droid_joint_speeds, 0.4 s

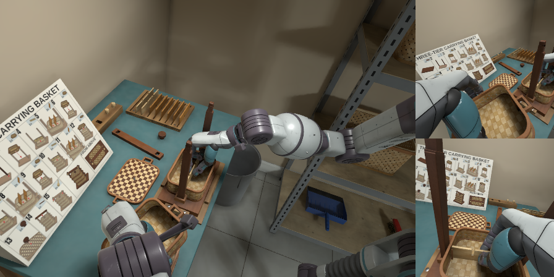R joints 18 27 -22 122 10 -72 55, 598 -129 77, 15 33 -93, 97 -25 6, 0, tips 21 46 153, 25 69 156, 8 56 79. L joints 75 63 -77 112 77 -42 27, 628 181 185, -15 -31 -94, -90 44 0, 119, tips 23 24 147, 30 -117 154, 6 -115 154. Torso joints 542. Base. Camera 487 456 795, 10 -71 -69, -95 -28 15

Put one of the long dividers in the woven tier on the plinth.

[0.00, 0.00, 0.00, 0.00, 0.00, 0.00, 0.00, 0.96, 0.000, -0.015, 0.000, -0.003, 0.019, -0.002, 0.000, -0.002, 0.020, 0.00, 0.00, 0.00, 0.00, 0.00, 0.00, 0.00, 0.12, 0.000, 0.000, 0.000, 0.000, 0.000, 0.000, 0.000, 0.000, 0.000, 0.000, 0.000, 0.000, 0.000]
